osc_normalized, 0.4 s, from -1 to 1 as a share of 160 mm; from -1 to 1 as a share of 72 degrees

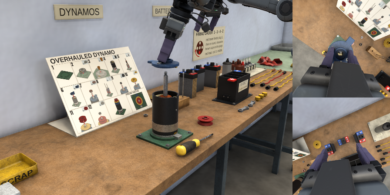R 467 -321 336, 42 -7 -91, -17 -99 0, 94. L 264 241 283, 30 19 -94, 51 -86 -1, 45. Base. Camera -309 937 427, 65 -70 -30, -73 -68 -1

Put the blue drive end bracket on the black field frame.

[0.000, 0.000, 0.000, 0.000, 0.000, 0.000, -1.00, -0.009, -0.012, -0.034, 0.001, -0.001, -0.007, 0.25, 0.000, 0.000, 0.000]
